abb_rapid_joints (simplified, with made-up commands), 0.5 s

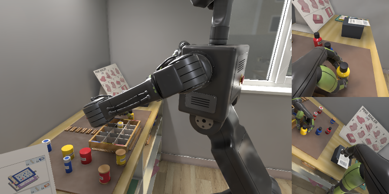R joints 52 84 -40 127 -97 68 -160, 402 -302 1050, -1 -1 -100, 92 40 -1, 96, tips 15 -12 123, 21 106 124, 4 106 125, -13 107 122, -28 104 102. L joints 60 27 -84 75 109 -32 -1, 499 -35 842, -36 -55 -76, -81 59 -4, 29, tips 14 -25 124, 24 -69 125, 6 -68 125, -10 -43 56, -22 -42 51. Torso joints 441. Base. Camera -159 684 1301, 56 -76 -33, -80 -60 0
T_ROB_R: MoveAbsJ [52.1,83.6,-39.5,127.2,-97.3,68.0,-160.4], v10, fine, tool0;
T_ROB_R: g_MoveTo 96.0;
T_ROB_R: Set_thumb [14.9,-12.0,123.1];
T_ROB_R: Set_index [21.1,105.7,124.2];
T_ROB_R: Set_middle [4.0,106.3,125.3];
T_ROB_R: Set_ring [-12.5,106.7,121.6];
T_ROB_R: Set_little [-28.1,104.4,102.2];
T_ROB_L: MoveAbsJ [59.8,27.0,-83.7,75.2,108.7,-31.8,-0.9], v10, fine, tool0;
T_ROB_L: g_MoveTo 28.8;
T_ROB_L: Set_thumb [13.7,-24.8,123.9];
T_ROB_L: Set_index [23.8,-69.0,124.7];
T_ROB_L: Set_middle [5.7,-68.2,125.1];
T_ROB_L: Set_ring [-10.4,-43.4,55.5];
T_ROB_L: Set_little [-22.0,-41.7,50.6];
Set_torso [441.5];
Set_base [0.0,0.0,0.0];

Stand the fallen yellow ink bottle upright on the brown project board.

T_ROB_L: MoveAbsJ [59.3,26.8,-83.4,74.6,108.8,-31.8,-1.6], v10, fine, tool0;
T_ROB_L: g_MoveTo 33.7;
T_ROB_L: Set_thumb [13.8,-21.4,124.0];
T_ROB_L: Set_index [24.1,-72.3,124.8];
T_ROB_L: Set_middle [5.8,-71.5,125.0];
T_ROB_L: Set_ring [-10.6,-43.7,55.4];
T_ROB_L: Set_little [-21.5,-41.7,50.5];
